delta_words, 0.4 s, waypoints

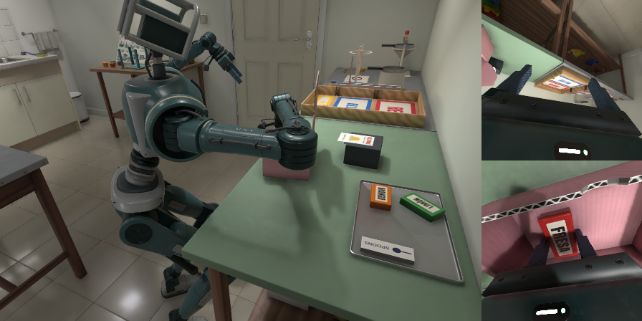R 148 491 864, 15 99 -5, 27 0 96, 49. L -21 301 1341, 62 79 0, 0 -1 100, 110. Base. Camera 1312, -2 48 88, 100 5 0

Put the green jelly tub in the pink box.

R down 1 ccw 1 open 10 L right 0 B500500500
